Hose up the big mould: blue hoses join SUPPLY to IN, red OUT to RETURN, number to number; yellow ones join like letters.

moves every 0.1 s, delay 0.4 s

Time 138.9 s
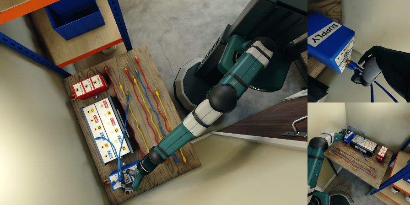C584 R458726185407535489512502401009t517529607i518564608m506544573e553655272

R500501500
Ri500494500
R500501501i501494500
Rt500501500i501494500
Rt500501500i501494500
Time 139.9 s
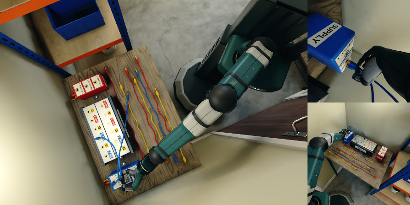C584 R458726185407536489512502401000t517535607i519555609m506543574e553655272

R500501500500500500500t503522484i504477482m500500497
Rt504525482i506475480m500500497
Rt504522485i506478483m500500497
Rt503519487i504480485m500500497
Rt504520487i505480485m500500497
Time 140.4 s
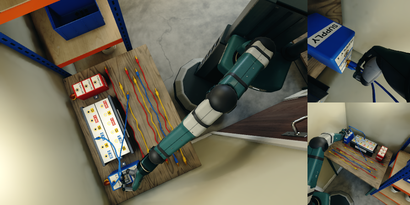C584 R458726185407536489512502401000t517537605i519553607m506543572e553655272

R500501500t504523484i506477482m500500497
R500502500t504525481i506475479m500500497
R500504500t505528478i507473476m500500497
R500507500t505529476i507473474
R500512500m500501498
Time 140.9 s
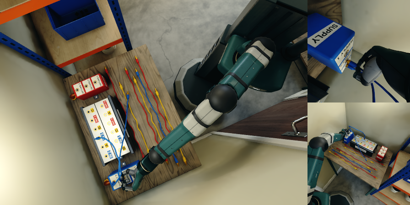C584 R458726185407536489512502401000t517537606i519553608m506544567e553655272

R500517500
R500522500
R500523500
R501522501
hold
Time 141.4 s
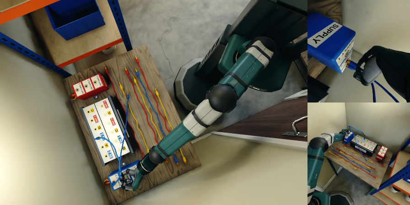C584 R458727185407535489512501401000t517538606i519553608m506544563e553656271

hold
R501516501t505526479i507474477m500500501
R501511501t503514491i503487489m500498503
R501505501t501498499i499505497m500499507
R501500501t501490500i499512499
R501499500t501488501i499513499m500500504
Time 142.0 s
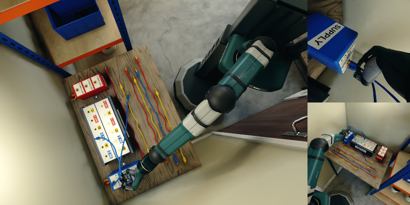C584 R458728185407534489512500401000t517538606i519553608m506545563e552657271

R501497500t500489502i498512501m500500502
R504495501t500496501i499504501m500500505
R509493502500499501500t500501500i500499501
R516491506
R521490512500499500500
